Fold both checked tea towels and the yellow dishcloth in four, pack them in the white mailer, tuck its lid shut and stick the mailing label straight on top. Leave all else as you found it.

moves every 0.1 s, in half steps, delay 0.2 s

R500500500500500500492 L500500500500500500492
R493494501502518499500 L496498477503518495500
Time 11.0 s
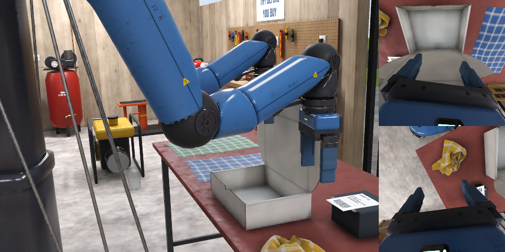C513 R567577449500600500490500599094e502535405 L556569551500600500490500599094e492535510

R484486503503546497484 L491494445509546489484
R476482502503562497500 L486492423511562488500
R472480500503566497488 L483490415511566491477
R473480502505568496500 L483492415509568495500
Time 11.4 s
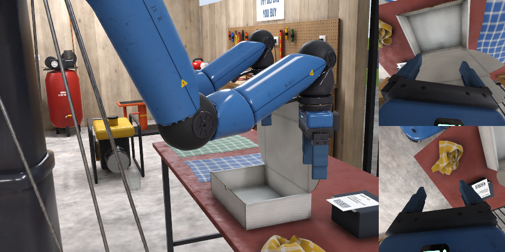C513 R565575450501600501513499599078e501536405 L555569543506600504513496599090e487538506

R475482505505568496492 L486494418507566496492
R478482505504566499500 L486494418506566498500
R477482504504566499492 L485494419506566498492
R477482504505566496500 L485494416506566498500
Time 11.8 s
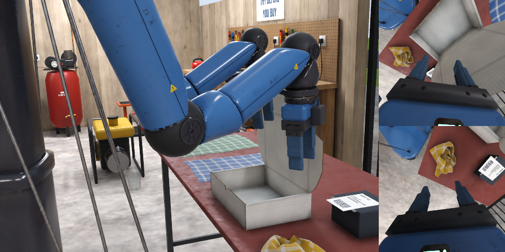C513 R559570450505600503565494576063e496538403 L551567522513599506565487575063e475542496

R476482502508566494492 L485494416507566499492
R476480502509568492500 L483492415507566499500
R477480504510566494500 L483492415504566499500
R484486503509548495500 L488494439502548499500
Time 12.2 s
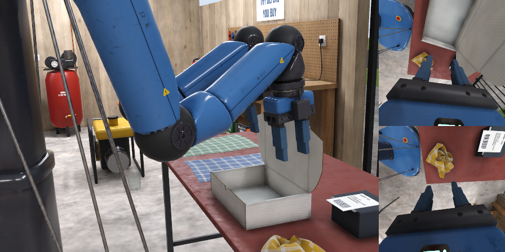C513 R553566451511599504594488533047e491539401 L548565503517598504593483533047e467543492

R493496501504522499500 L495498475502520499500
L500500497500504500500
L501502502
hold
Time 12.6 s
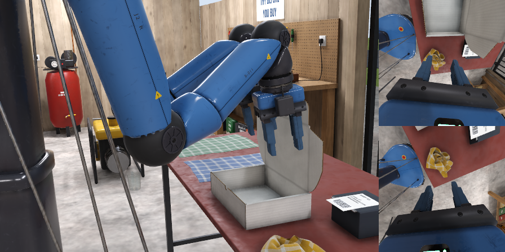C513 R551565451514599505598485511047e489540400 L546564495518598502598482511047e464543491

hold
hold
B500502500
B500505501
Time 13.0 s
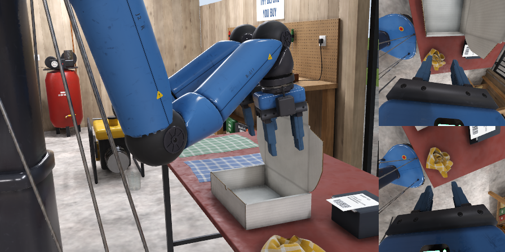C513 R551565452514599505598485511047e489540400 L546565495518598502598482511047e464543491

B499509501
B499512501
B499515502
B499518503
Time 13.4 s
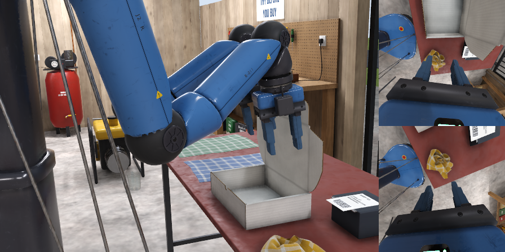C513 R551565454514599506598485512047e489540402 L546565497518598502598482512047e464543493

B499521503
B499525503
B499528504
B498530504
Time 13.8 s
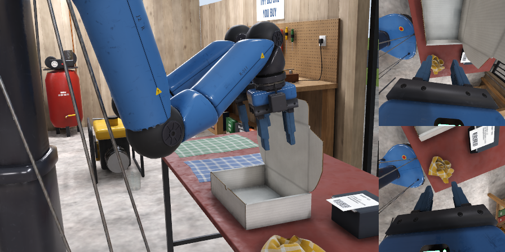C513 R549565465514599506598485513047e487540413 L544565508518598502598482513047e462543504

B498533504
B498536505
B498539505
B498541505
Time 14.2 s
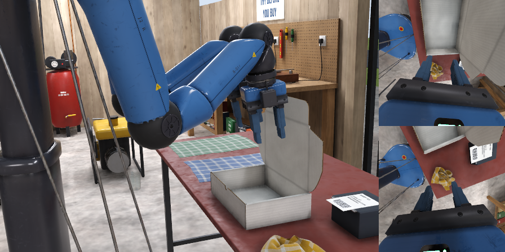C513 R546565481514599506598485514047e485540428 L540565524518598502597482514047e459543519

B498543506
B497545507
B497548506
B497550506
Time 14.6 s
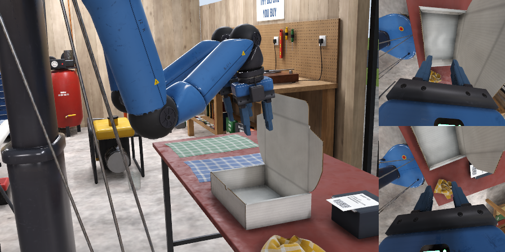C513 R543565502514599506598485516047e482540448 L536565545518598503597482516047e454543538

B497551507
B497552507
B497554507
B497555507
